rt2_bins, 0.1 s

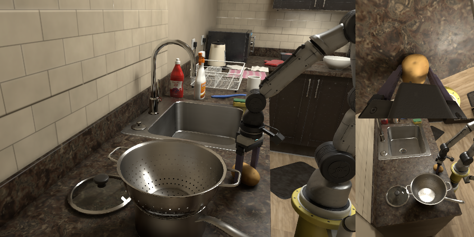R 232 14 20, 0 0 -100, -53 -85 0, 64. Camera 233 782 491, 26 -89 -37, -96 -29 3

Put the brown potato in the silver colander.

0 128 128 131 128 128 128 79
